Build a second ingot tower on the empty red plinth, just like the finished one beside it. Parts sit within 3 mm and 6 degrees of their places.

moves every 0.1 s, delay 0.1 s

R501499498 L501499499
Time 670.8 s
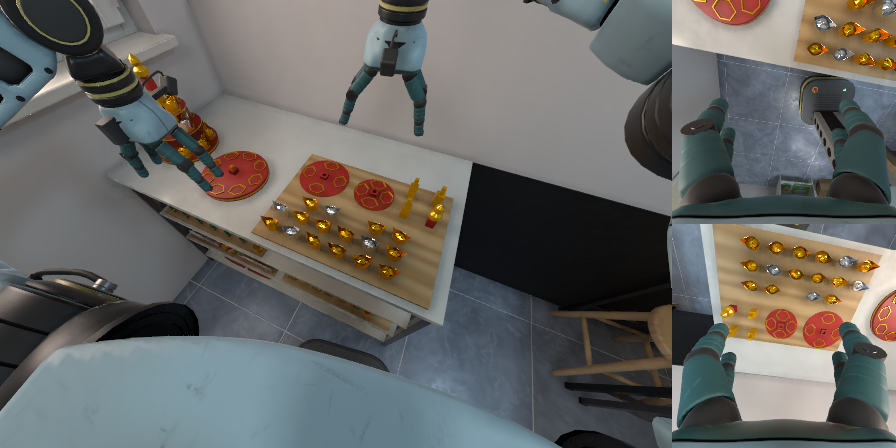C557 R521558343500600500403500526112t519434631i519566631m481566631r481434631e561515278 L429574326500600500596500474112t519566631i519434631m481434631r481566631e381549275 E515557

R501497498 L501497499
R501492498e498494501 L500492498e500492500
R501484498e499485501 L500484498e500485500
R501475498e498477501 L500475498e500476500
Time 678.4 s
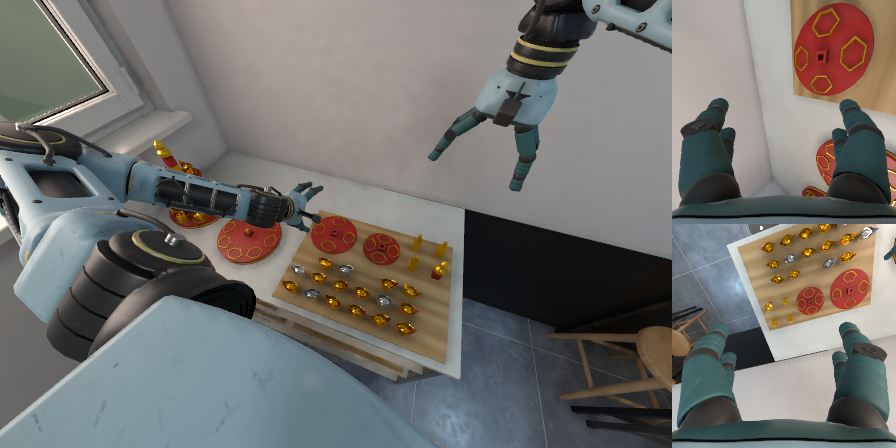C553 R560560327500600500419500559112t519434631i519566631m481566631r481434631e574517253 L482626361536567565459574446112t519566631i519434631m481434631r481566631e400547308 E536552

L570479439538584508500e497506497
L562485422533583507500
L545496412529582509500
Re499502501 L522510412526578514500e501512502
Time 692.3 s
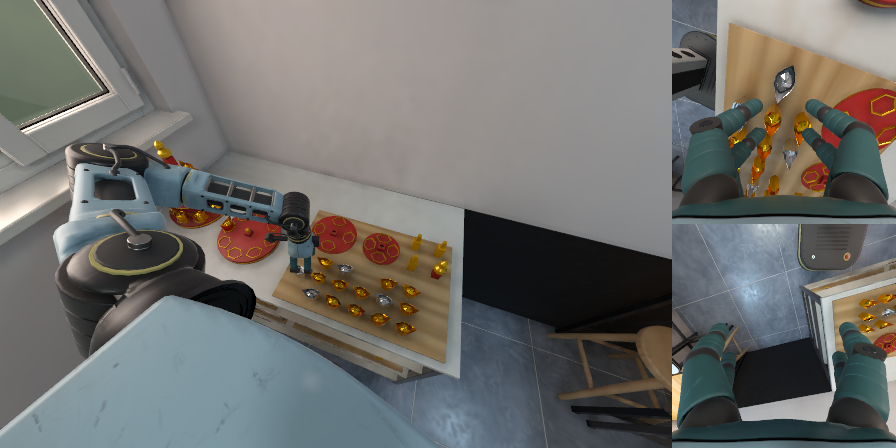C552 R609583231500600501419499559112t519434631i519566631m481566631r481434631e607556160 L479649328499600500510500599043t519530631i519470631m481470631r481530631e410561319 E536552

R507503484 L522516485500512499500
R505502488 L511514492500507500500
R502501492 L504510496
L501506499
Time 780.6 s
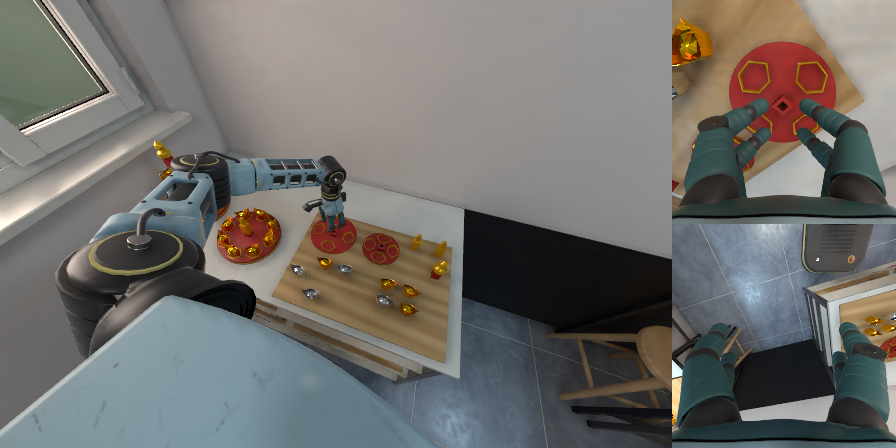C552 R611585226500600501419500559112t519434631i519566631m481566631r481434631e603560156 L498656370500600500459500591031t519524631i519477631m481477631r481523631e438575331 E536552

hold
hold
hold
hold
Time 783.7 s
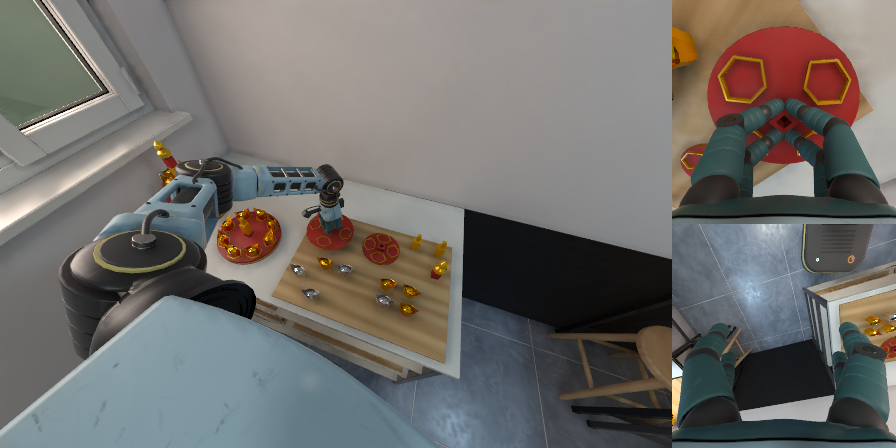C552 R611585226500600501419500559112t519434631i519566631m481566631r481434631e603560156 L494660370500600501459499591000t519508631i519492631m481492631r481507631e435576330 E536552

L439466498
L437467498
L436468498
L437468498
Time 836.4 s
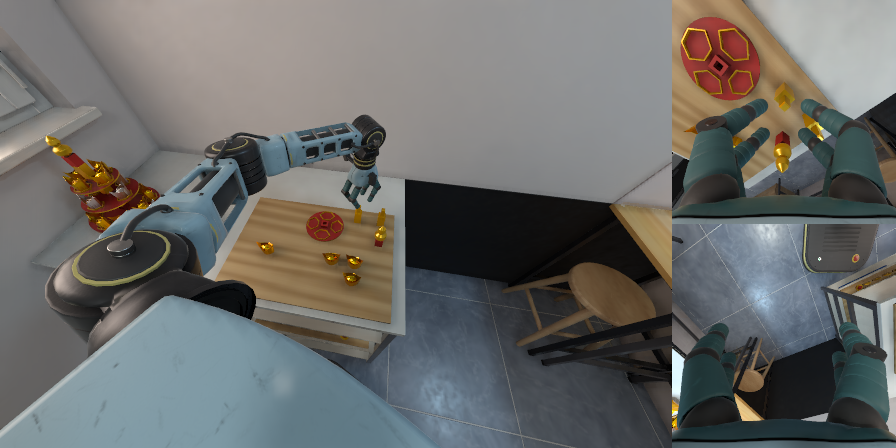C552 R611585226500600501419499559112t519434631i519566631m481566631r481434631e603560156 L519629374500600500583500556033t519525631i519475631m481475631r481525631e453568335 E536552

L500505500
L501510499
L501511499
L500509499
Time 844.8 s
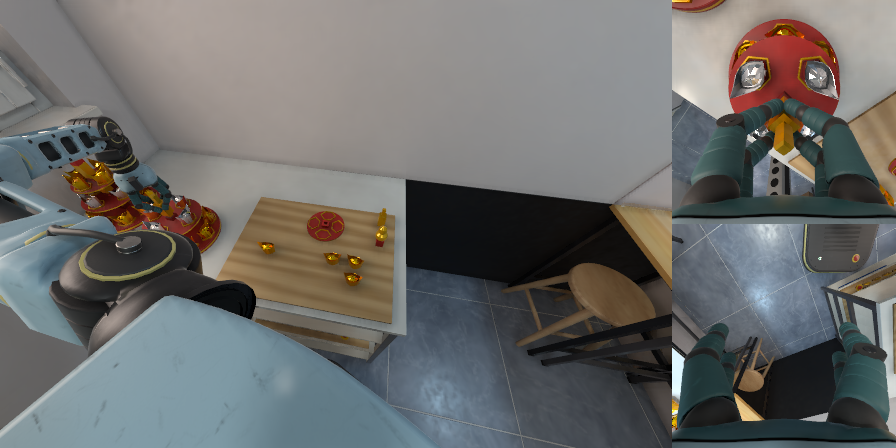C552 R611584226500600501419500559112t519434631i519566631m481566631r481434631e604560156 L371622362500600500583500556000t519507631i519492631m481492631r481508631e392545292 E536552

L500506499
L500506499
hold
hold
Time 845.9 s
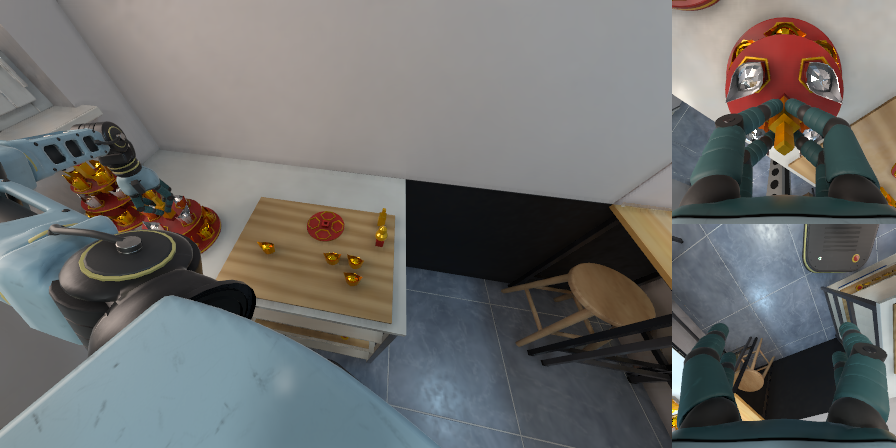C552 R611584226500600501419500559112t519434631i519566631m481566631r481434631e604560156 L371625362500600500583500556002t519509631i519491631m481491631r481510631e392545293 E536552

L500496500t500520500i500480500m500480500r500519500
L500490499t500515500i500485500m500485500
L500476499r500507500
L502463499
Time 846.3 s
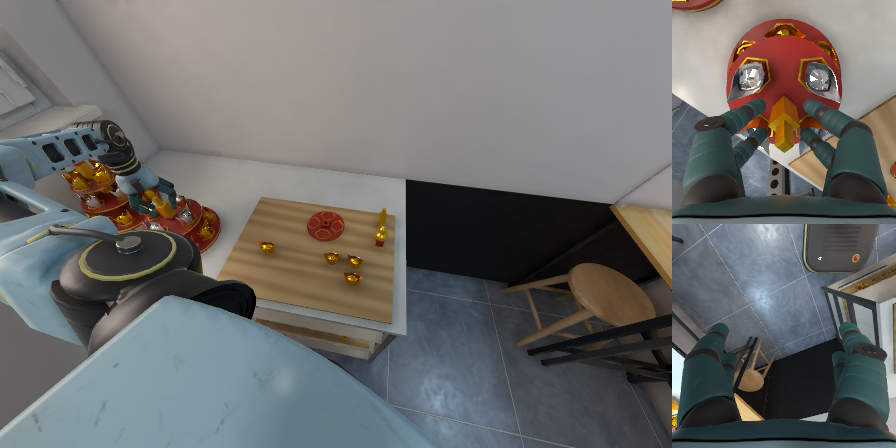C552 R611584226500600501419500559112t519434631i519566631m481566631r481434631e604560156 L371623362500600500583500556040t519529631i519472631m481472631r481528631e392545293 E536552

L507455500
L516454500e498490488
L528459501e498492490
L541467503e499494493
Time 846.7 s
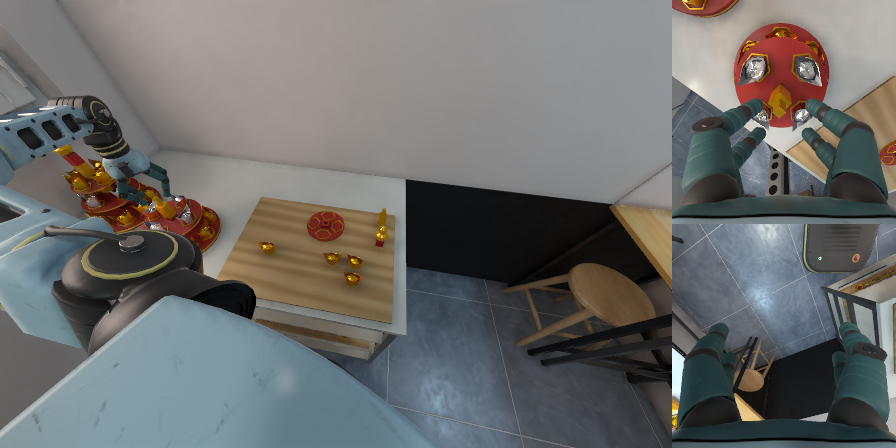C552 R611584226500600500419500559112t519434631i519566631m481566631r481434631e604560156 L374610363500600500583500556042t519530631i519471631m481471631r481529631e391542290 E536552

L551484504
L558500505
L563515505
L565522505
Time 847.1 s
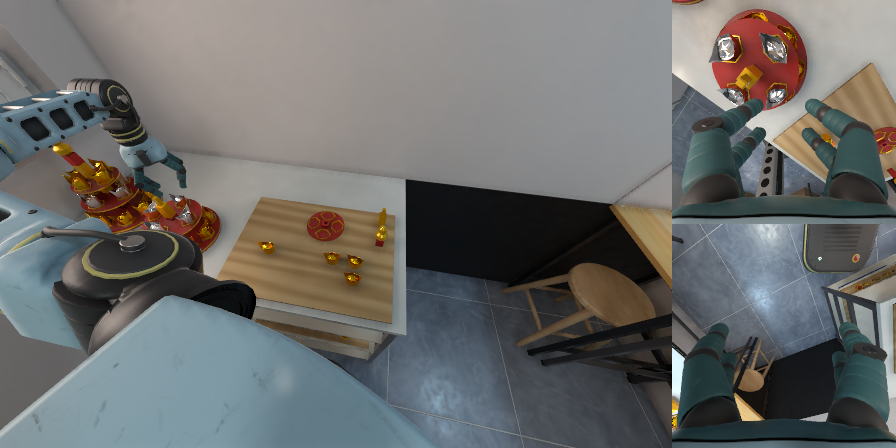C552 R611584226500600501419500559112t519434631i519566631m481566631r481434631e604560156 L390605364499600500583500556043t519530631i519471631m481471631r481529631e391540288 E536552

L566524505
L567523505
L568522505
L568521504
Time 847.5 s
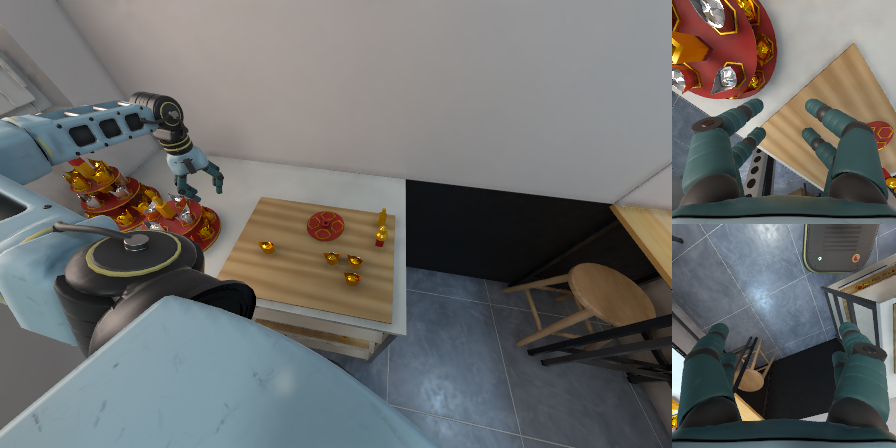C552 R611584226500600501419500559112t519434631i519566631m481566631r481434631e604560156 L411613366499600500583501556043t519530631i519471631m481471631r481529631e392541293 E536552

L568521505
L568520505
L568521505
L568520505
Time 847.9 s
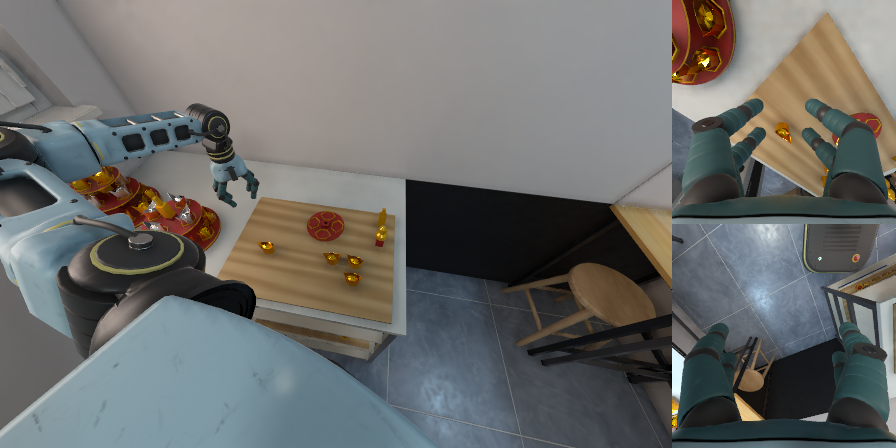C552 R611584226500600501419500559112t519434631i519566631m481566631r481434631e604560156 L433620368499600500583501556043t519530631i519471631m481471631r481529631e396545302 E536552

L567520504
L567520504
L567520505
L568520505e536524533
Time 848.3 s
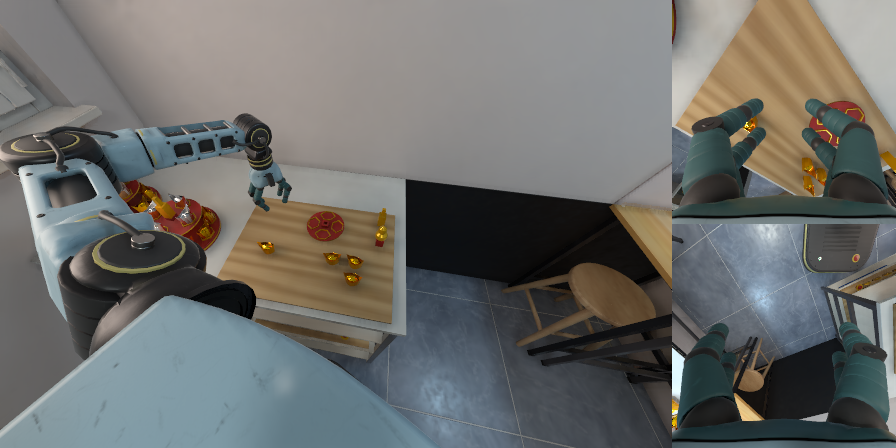C552 R611584226500600501419500559112t519434631i519566631m481566631r481434631e604560156 L455627370500600499583501556043t519530631i519471631m481471631r481529631e404553314 E536552

L567521505e541523532
L566522505e544523529
L559523504
L551524503
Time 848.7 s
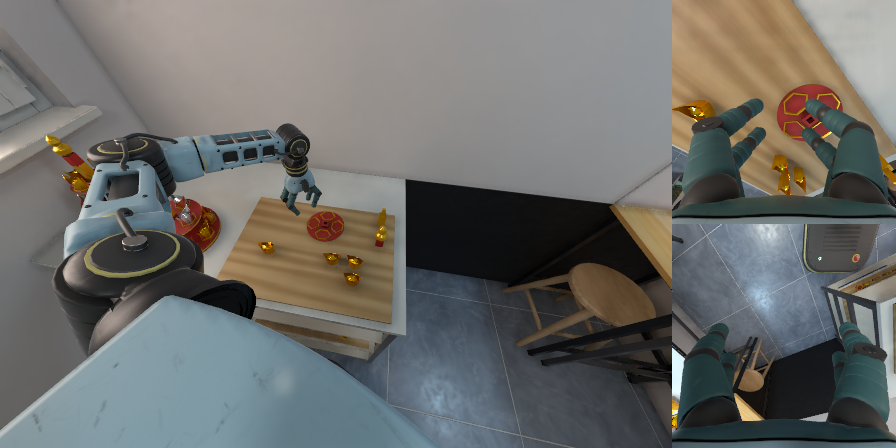C552 R611584226500600501419500559112t519434631i519566631m481566631r481434631e604560156 L477634372500600499583501556043t519530631i519471631m481471631r481529631e416562324 E536552

L535524502
L521523501
L509517500
L502512500
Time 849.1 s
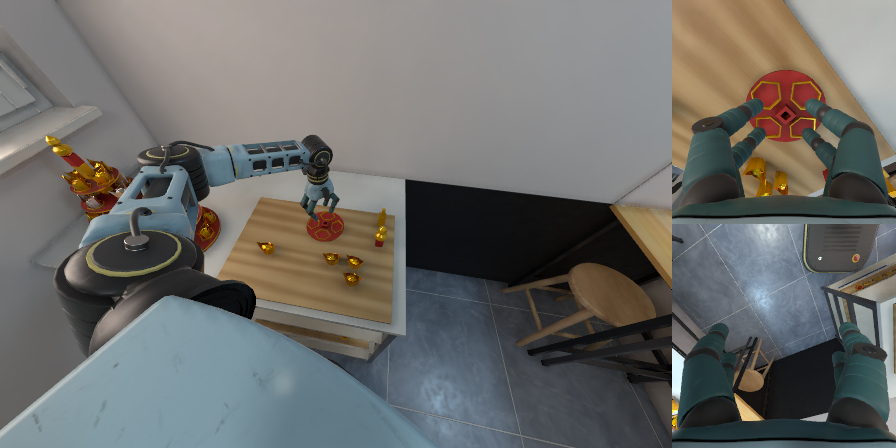C552 R611585226500600501419500559112t519434631i519566631m481566631r481434631e603560156 L488642373500600499583501556043t519530631i519471631m481471631r481529631e427568329 E536552

L500506499
hold
hold
hold
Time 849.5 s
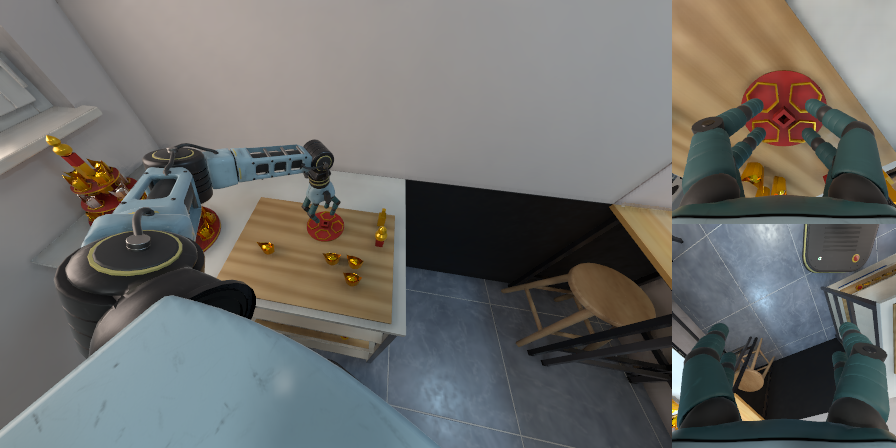C552 R611585226500600501419500559112t519434631i519566631m481566631r481434631e604560156 L489644373500600500583500556043t519530631i519471631m481471631r481529631e428569329 E536552

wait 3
L499499500
hold
hold
L499508499
L499516499
L499521499
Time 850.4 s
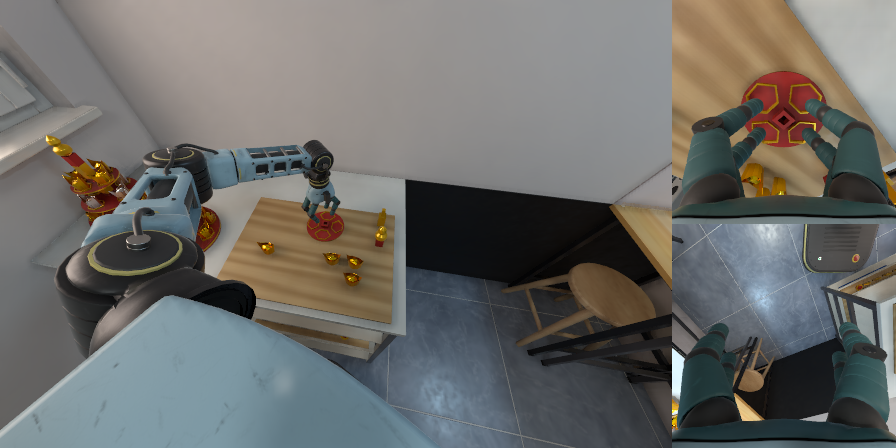C552 R611585226500600501419500559112t519434631i519566631m481566631r481434631e604560156 L488645373500600500583500556043t519530631i519471631m481471631r481529631e428569329 E536552

L499521499
L500516499
L500512499
hold
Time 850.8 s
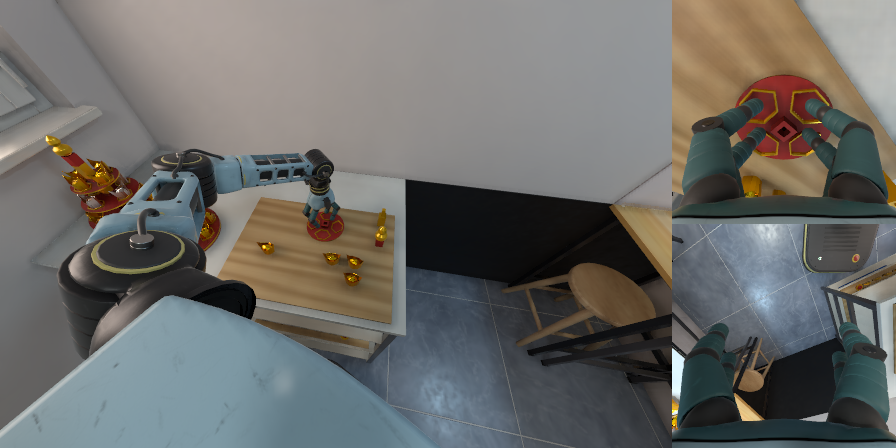C552 R611585226500600501419500559112t519434631i519566631m481566631r481434631e604560156 L488652373500600500583500556043t519530631i519471631m481471631r481529631e430572329 E536552

L499503499
hold
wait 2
Lt500495500i500505500m500506500r500495500
hold
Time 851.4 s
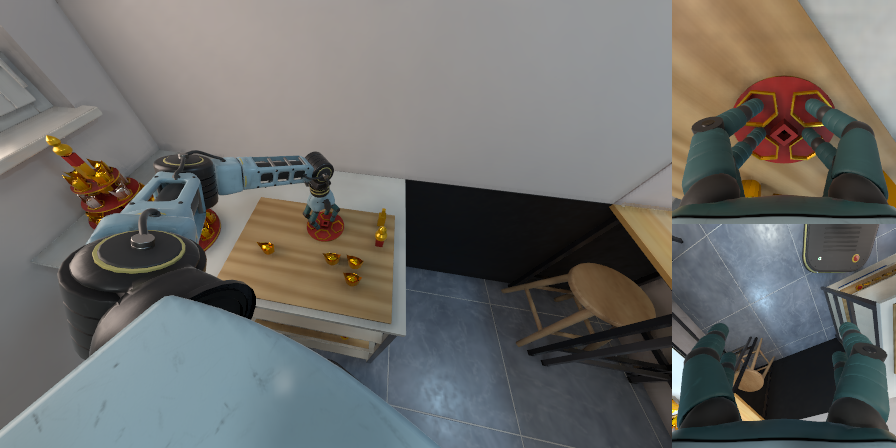C552 R611585226500600501419500559112t519434631i519566631m481566631r481434631e604560156 L488653373500600500583500556042t519530631i519471631m481471631r481529631e430573329 E536552

Lt500495500i500505500m500506500r500494500
Li500504499m500504499r500496499
Lt500496499i500506498m500506498r500494498
Lt500496499m500506498r500494498
L499495499i500504499r500494499
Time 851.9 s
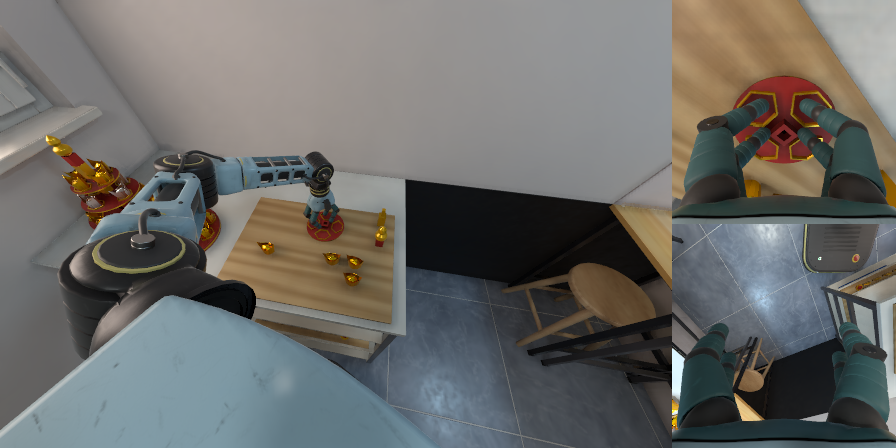C552 R611585226500600501419500559112t519434631i519566631m481566631r481434631e604560156 L488653373500600500583500556029t519523631i519478630m481477631r481524631e430573329 E536552

L498486499t500501500i500498501m500501500r500499500
L490477499t500502501
L476470498r500498500
L460467497m500501500
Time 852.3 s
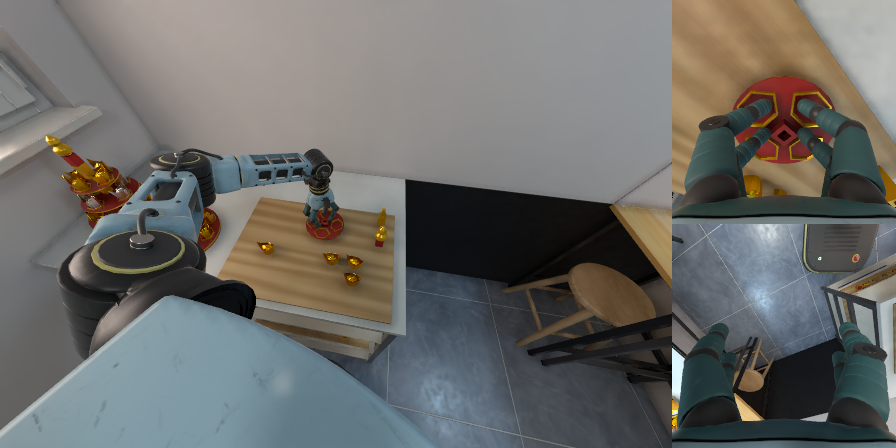C552 R611585226500600501419500559112t519434631i519566631m481566631r481434631e603560156 L488650372500600500583500556027t519522631i519479630m481477631r481524631e429571329 E536552

L446466496
L438467496m500502500r500497500
L433469496
L431470495r500497500
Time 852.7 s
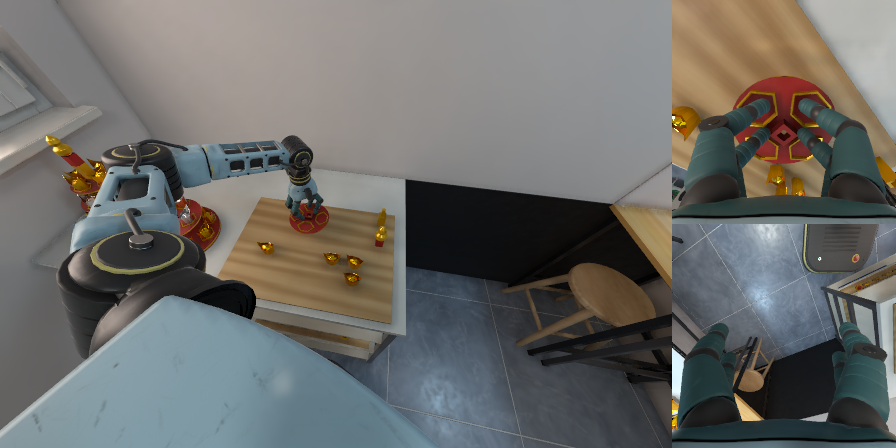C552 R611585226500600501419500559112t519434631i519566631m481566631r481434631e604560156 L473639372500600500583500556029t519523631i519478631m481476631r481524631e416564324 E536552

L431470495
L430470495m500503499r500497499
L430470495
L431471495m500504499r500496499
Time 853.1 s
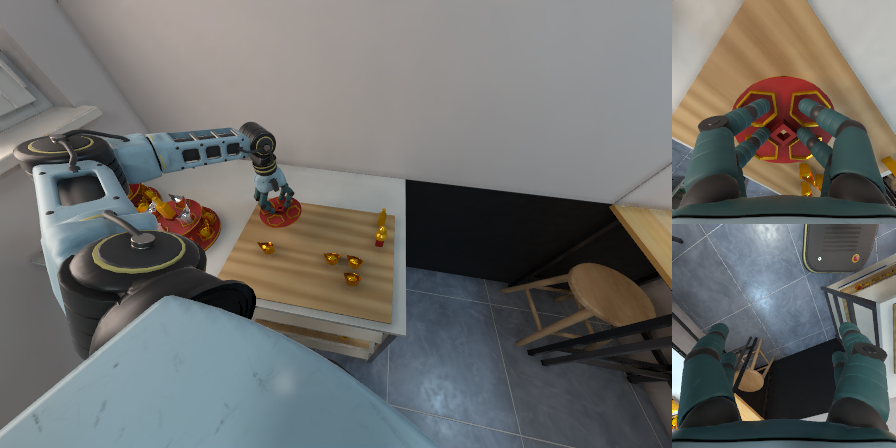C552 R611585226500600501419500559112t519434631i519566631m481566631r481434631e604560156 L451630371500600500583500556029t519523631i519478631m481476632r481523632e404554314 E536552

L431471495e479479467
L431471495e482483468
L431471495m500504499
L431471495m500505499r500496499
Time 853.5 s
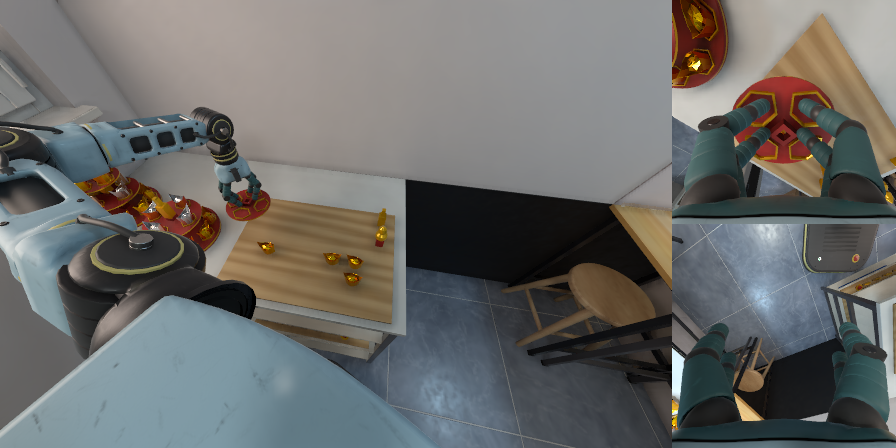C552 R611584226500600501419500559112t519434631i519566631m481566631r481434631e604560156 L426619369500600500583500556029t519523631i519478631m481476631r481523631e395545300 E536552

L431470495
L432470494
L432470494
L431473495m500505499
